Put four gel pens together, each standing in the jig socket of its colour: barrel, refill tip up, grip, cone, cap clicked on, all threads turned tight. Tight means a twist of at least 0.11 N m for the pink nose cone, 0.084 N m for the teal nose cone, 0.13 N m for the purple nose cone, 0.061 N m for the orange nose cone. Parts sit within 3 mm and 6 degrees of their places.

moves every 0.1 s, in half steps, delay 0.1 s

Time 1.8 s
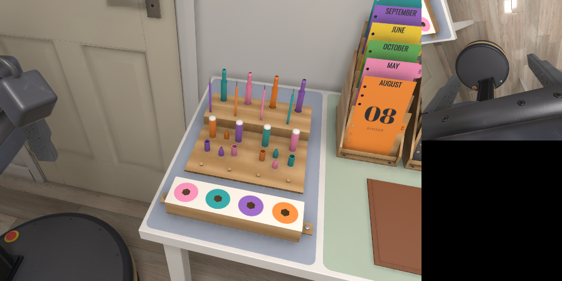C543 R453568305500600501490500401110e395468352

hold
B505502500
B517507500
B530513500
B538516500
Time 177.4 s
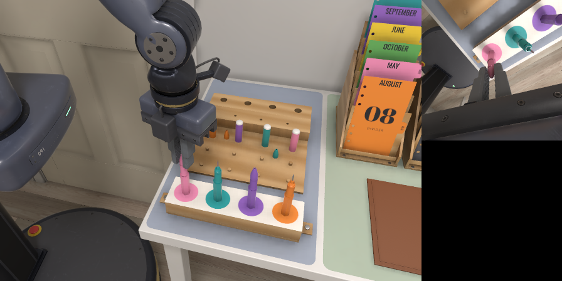C543 R486607355500600500578500437012e440478365

R500500498500604500500
R498500500500606500500
R498500500500606500500
R498500500500608500500
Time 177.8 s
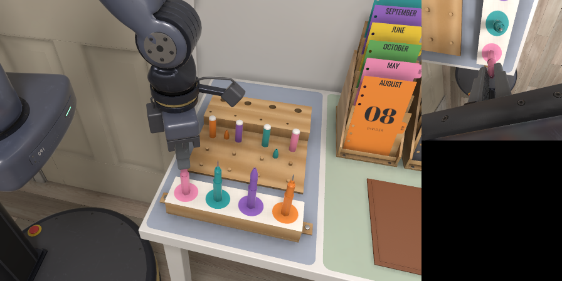C543 R486607355500600500510500401012e440478365

R500500498500608500500
R500500498500606500500
R500500500500606500500
R498500500500606500500
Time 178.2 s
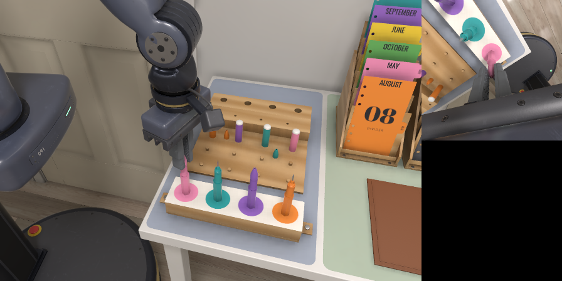C543 R486607355499600500435500424012e440478365

R498500500500604500500
R498500498500604500500
R498500498500606500500
R498500500500608500500
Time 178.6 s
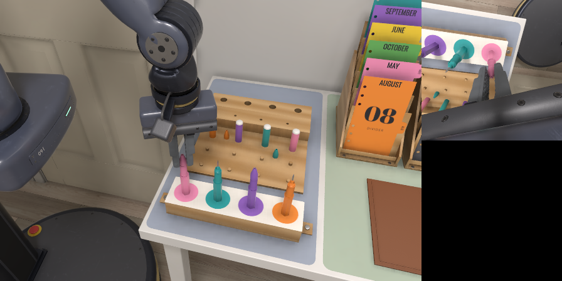C543 R486607355499600500400499494012e440478365

R500500500500606500500
R500500500500604500500
R498500500500604500500
R498500500500606500500
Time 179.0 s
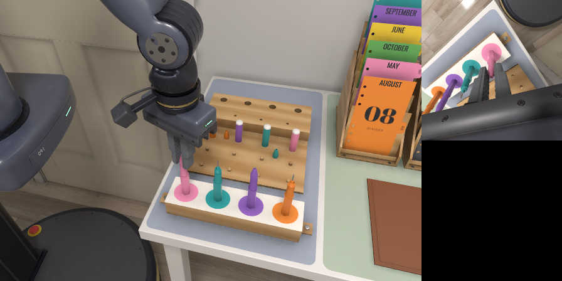C543 R486607355499600501426499567012e440478365

R498500500500608500500
R498500500500600500500
R498500500500560500500
R498500498500522500500
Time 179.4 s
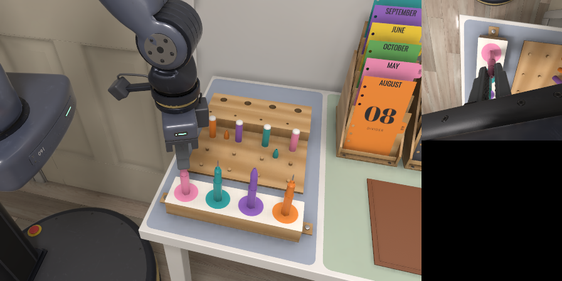C543 R486607355500600501491499600012e440478365

hold
R500500500
R500500500500496500507
R498500500500486500500
